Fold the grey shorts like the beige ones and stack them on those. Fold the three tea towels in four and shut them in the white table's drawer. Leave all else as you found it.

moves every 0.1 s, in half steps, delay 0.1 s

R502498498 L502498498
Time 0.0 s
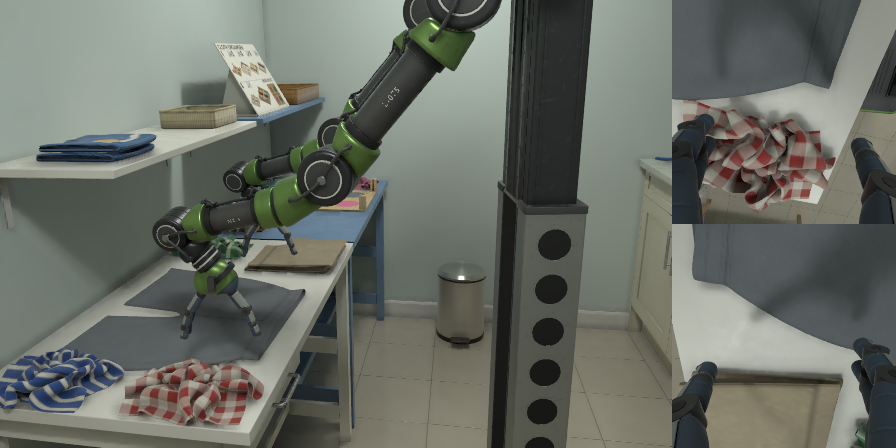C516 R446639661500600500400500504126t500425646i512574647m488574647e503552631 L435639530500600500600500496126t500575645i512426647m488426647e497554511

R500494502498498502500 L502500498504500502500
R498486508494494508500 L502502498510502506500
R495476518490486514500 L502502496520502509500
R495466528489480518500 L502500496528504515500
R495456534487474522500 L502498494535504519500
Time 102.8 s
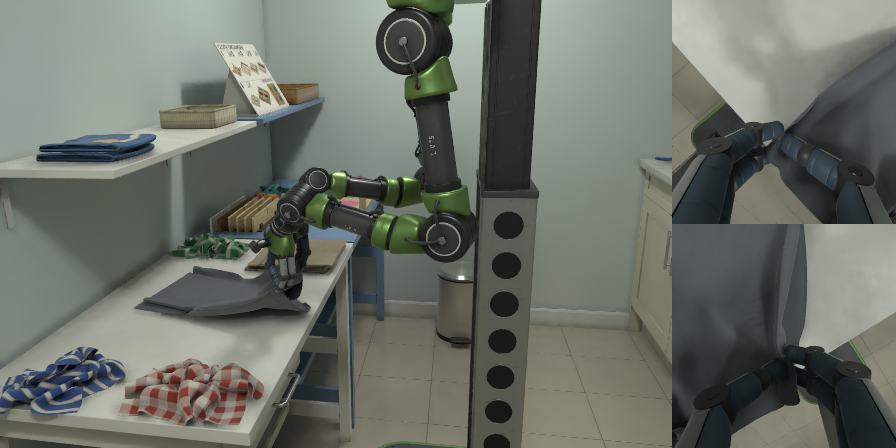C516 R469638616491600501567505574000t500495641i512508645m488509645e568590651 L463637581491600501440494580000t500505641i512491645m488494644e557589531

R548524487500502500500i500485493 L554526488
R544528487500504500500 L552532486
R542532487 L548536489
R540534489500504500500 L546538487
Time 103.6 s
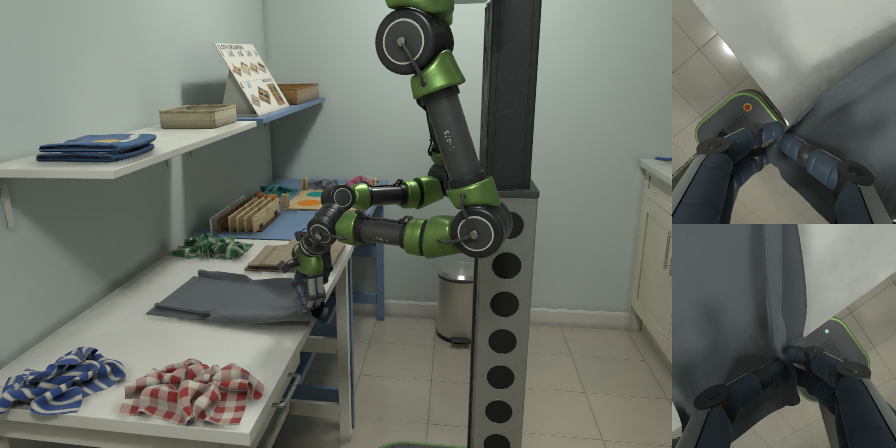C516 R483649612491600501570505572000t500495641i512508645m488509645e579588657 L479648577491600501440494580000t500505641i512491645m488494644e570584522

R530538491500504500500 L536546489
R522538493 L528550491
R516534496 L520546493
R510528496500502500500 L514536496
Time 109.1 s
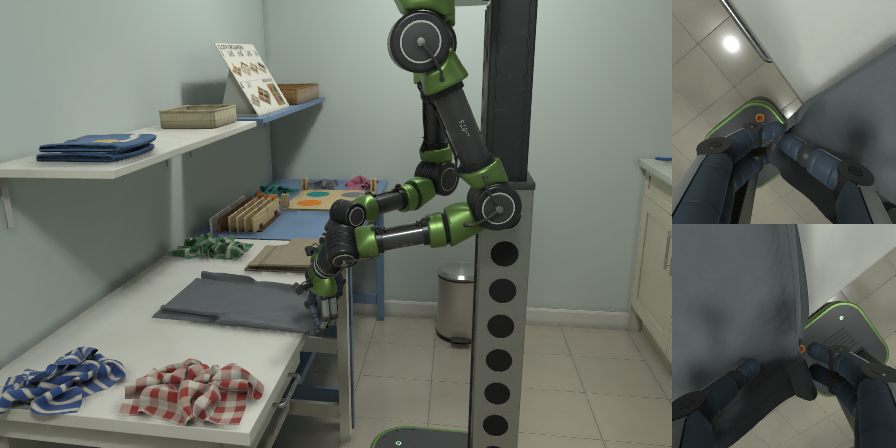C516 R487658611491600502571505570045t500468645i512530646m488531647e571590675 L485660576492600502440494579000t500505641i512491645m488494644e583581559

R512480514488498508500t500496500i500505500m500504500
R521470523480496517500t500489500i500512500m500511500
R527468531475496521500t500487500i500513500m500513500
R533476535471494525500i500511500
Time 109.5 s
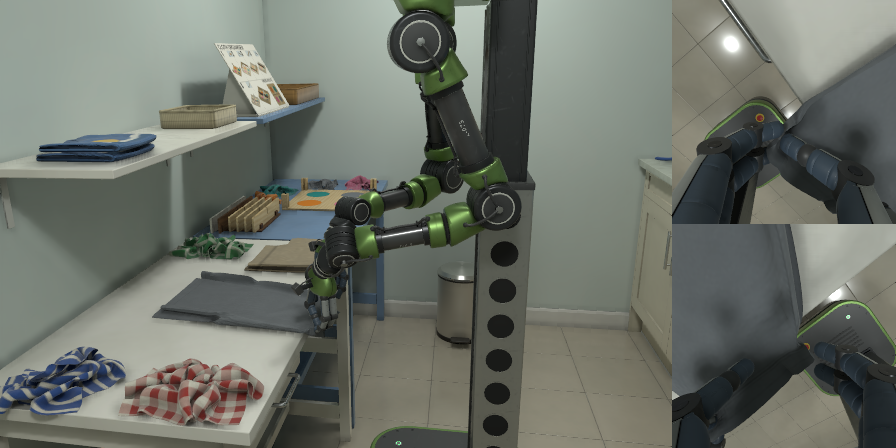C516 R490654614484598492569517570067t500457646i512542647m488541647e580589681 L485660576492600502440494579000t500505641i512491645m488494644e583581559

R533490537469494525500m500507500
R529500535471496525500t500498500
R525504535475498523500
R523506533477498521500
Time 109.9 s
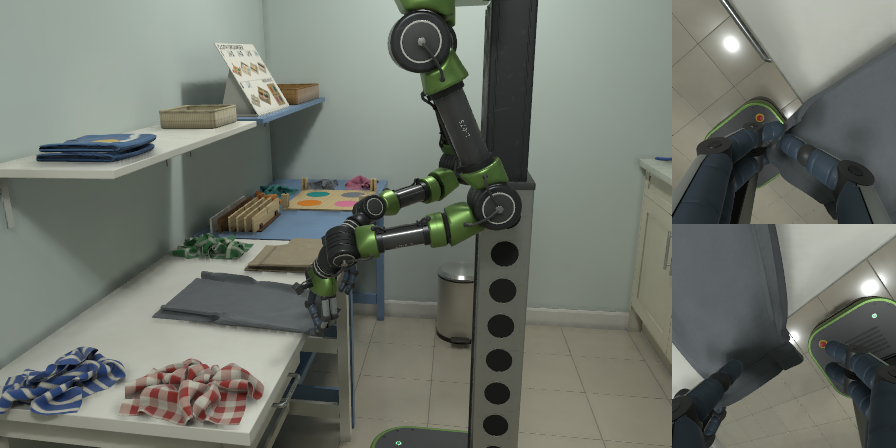C516 R495652619471592475563538567080t500451645i512548647m488548647e594584686 L485659576491600502440494579000t500505641i512491645m488494644e583581559

R523506531477498519500
R521506527477498519500
R519510523477496521500
R517518518473496525500
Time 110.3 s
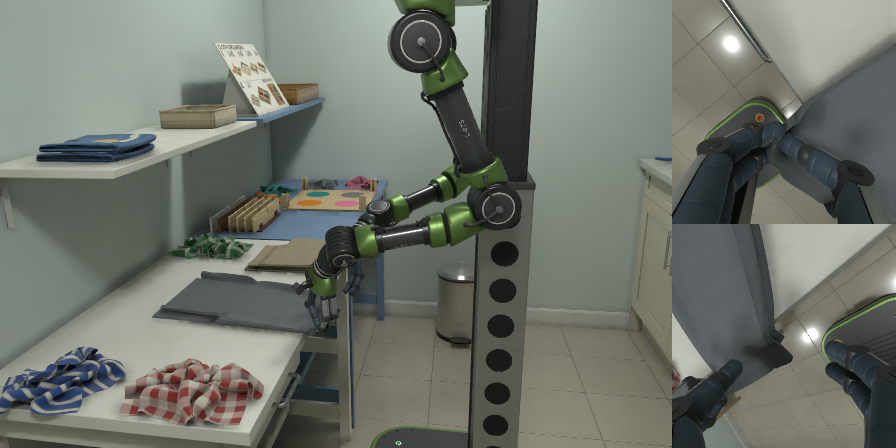C516 R498654624463585462558553562080t500451645i512548647m488548647e603581683 L485659576491600502440494579000t500505641i512491645m488494644e583581559

R512524514471496527500
R510528514467496529500
R508528514467496529500
R508530514467496527500
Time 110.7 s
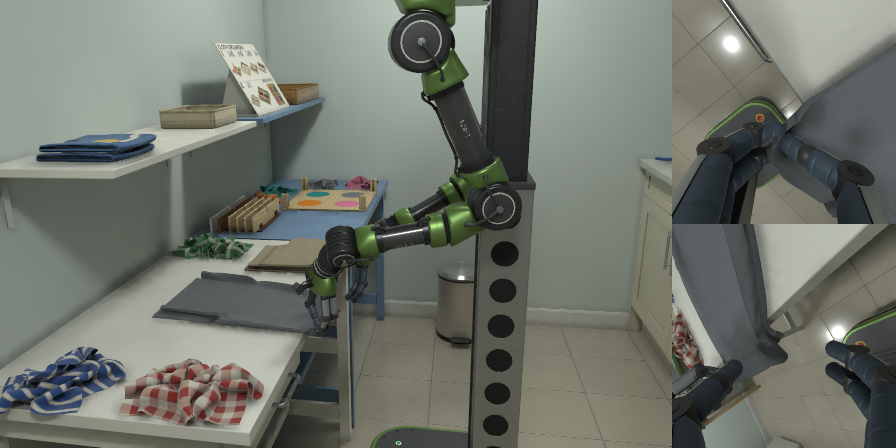C516 R500658626452570447546572552080t500451645i512548647m488548647e604581673 L485659576491600502440494579000t500505641i512491645m488494644e583581558

R508528512471498525500
R508524510477498521500
R508514506484498514500
hold
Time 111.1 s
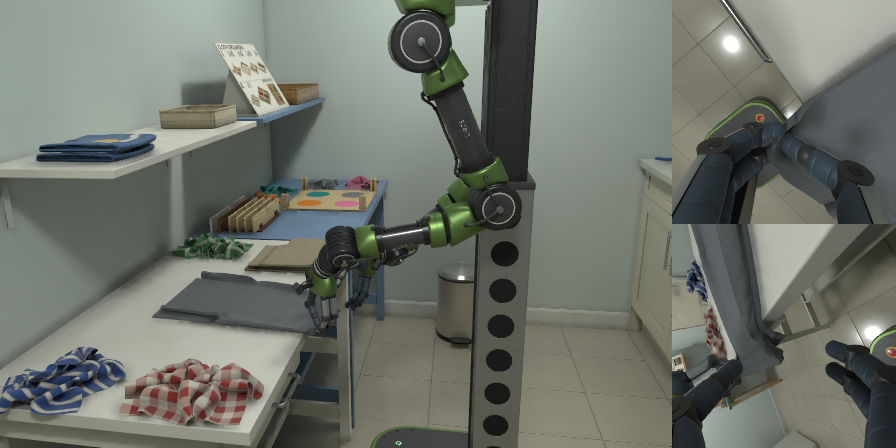C516 R502662628445555437536584541080t500451645i512548647m488548647e598584665 L485659576491600502440494579000t500505641i512491645m488494644e583581558

R502502500496498502500
hold
hold
hold
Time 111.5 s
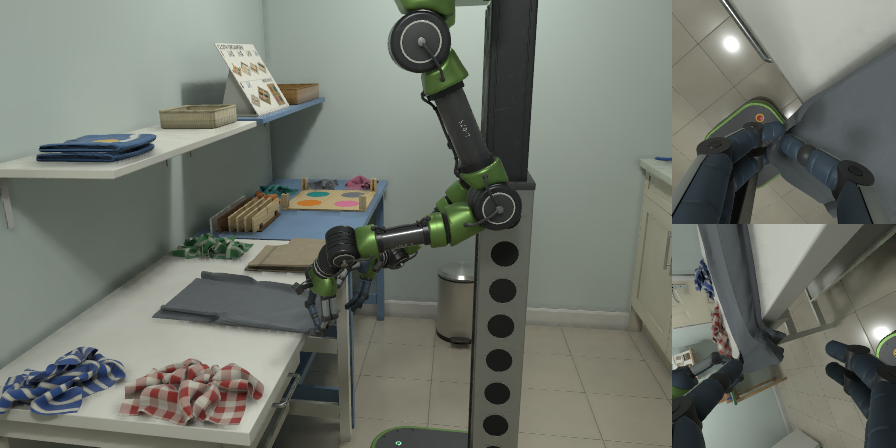C516 R502662628445553436535585540080t500451645i512548647m488548647e597584664 L485659576491600502440494579000t500505641i512491645m488494644e583581559

R496504496500500506500
R490508490498500514500
R481516483499500524500
R475520479497500532500
R471524475497500536500
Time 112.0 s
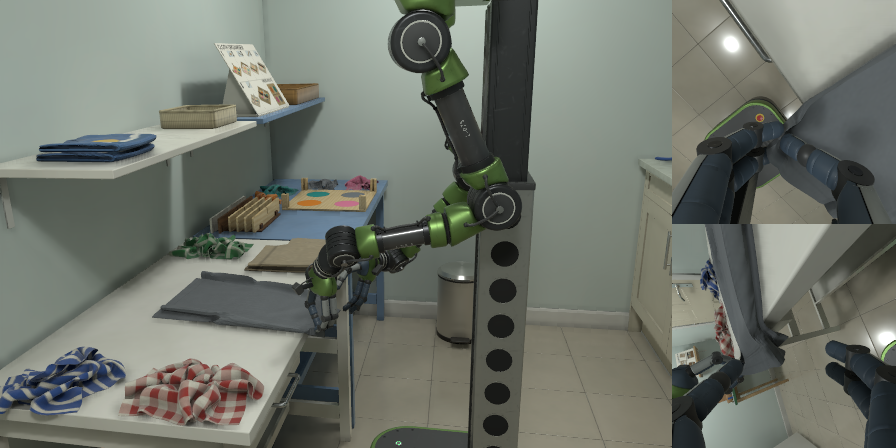C516 R500664626440547435527588539080t500451645i512548647m488548647e591587668 L485659576491600502440493579000t500505641i512491645m488494644e583581559

R469522473497500538500
R469516469499500528500
R467510465
R469506461500500506500
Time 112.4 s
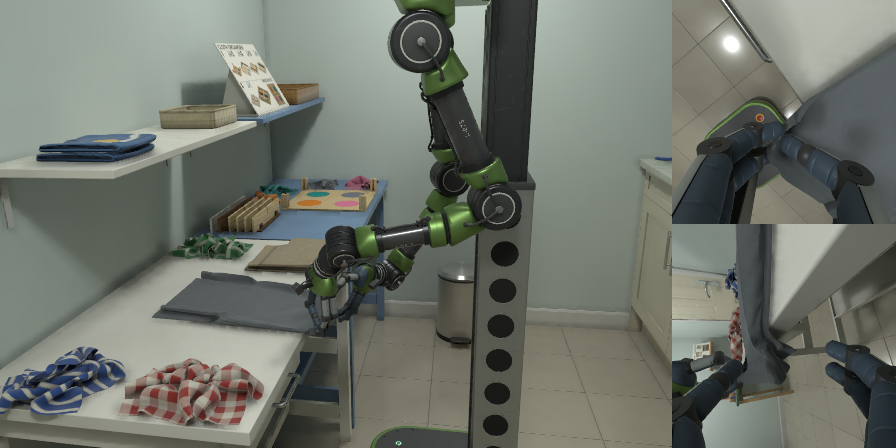C516 R494667621432533435509592538080t500451645i512548647m488548647e575590670 L485660576492600502440494579000t500505641i512491645m488494644e583581559

R469506459
R469504459
R469504461
R473504465
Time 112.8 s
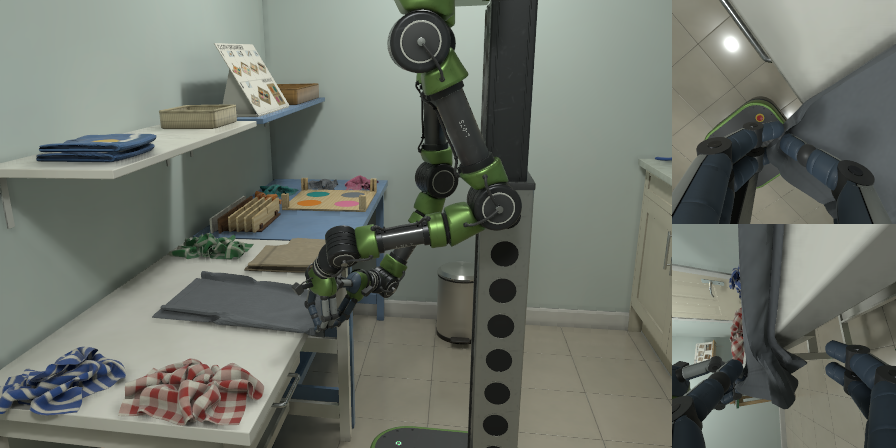C516 R489668614431532435507592538080t500451645i512548647m488548647e567591670 L485659576491600502440494579000t500505641i512491645m488494644e583581559

R479502473
R487500482
hold
R500500498
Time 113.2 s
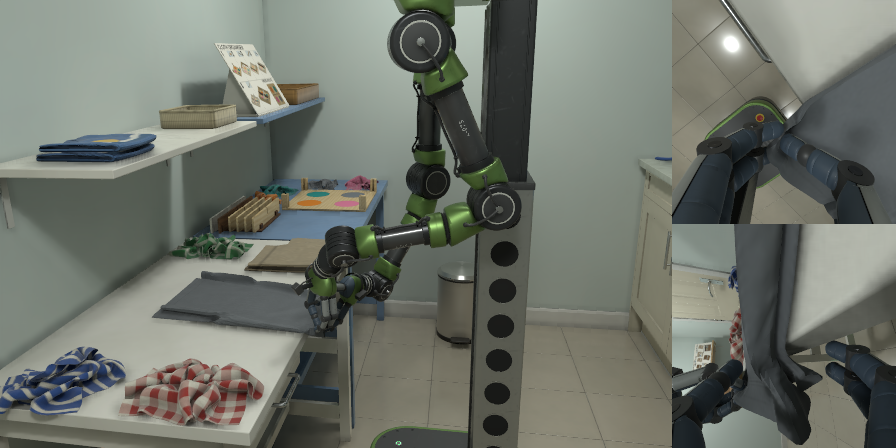C516 R485668610432533435508592538080t500451645i512548647m488548647e564591669 L485660576492600502440494579000t500505641i512491645m488494644e583581559

hold
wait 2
R502498502t500503500i500498500m500499500
Rt500509500i500493500m500494500
R504498504498500498500t500505500i500495500m500496500
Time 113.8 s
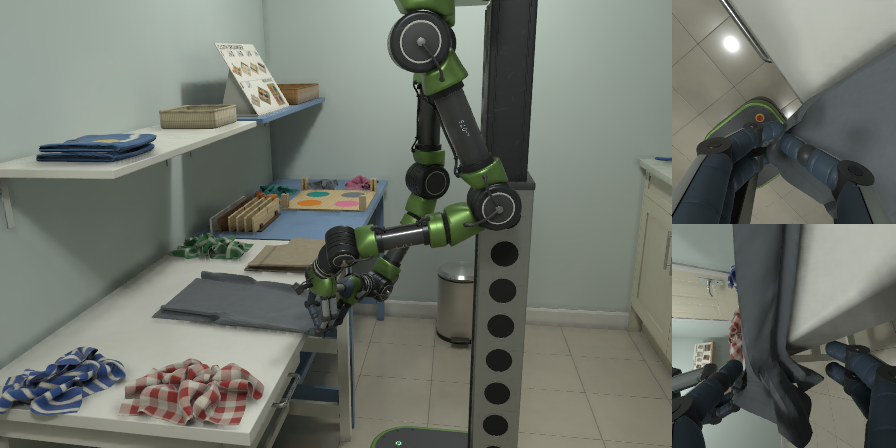C516 R485668610432533435508592538078t500452645i512547647m488548647e564591669 L485660576492600502440494579000t500505641i512491645m488494644e583581559

R506500502t500505500i500495500m500496500
R506500502500500496500t500503500i500498500
R506500500t500509499i500494499m500494499
R506500502t500503500i500497500m500497500
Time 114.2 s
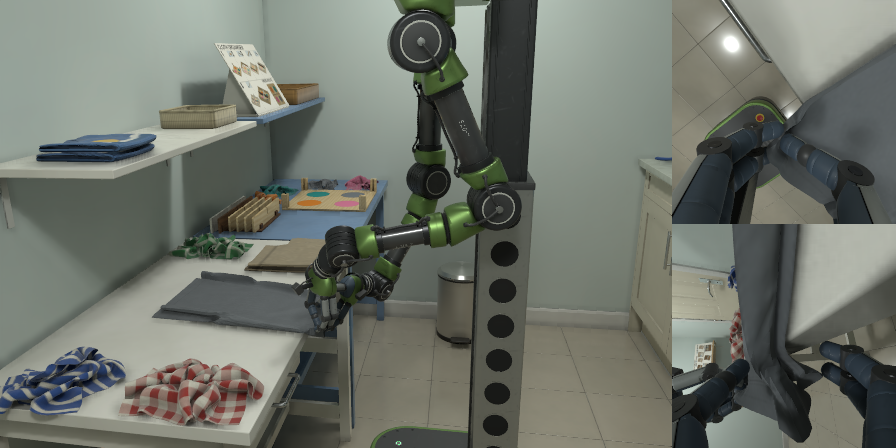C516 R486668610432533435509592538066t500459645i512541647m488543647e565591669 L485660576492600502440494579000t500505641i512491645m488494644e583581559

R506500502500500498500t500503500i500495500m500495500
R506500502500500496500m500495500
R508500500t500507499i500496500
R508500500t500516497i500489499m500490499
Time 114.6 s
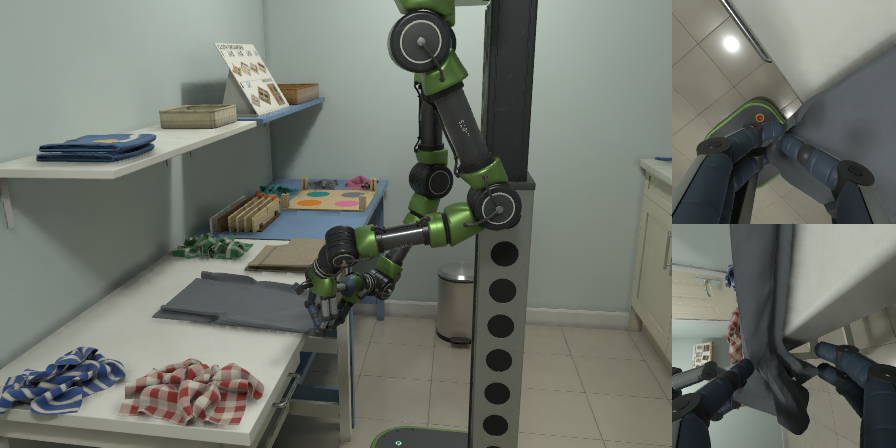C516 R487668610433535435511592538056t500463645i512536646m488537647e567591670 L485660576492600502440494579000t500505641i512491645m488494644e583581559

R510500500500500498500t500505500i500495500m500495500
R510500500i500496500m500495500
R510498500500500496500t500506499i500494499m500494499
Rt500518495i500486497m500486497
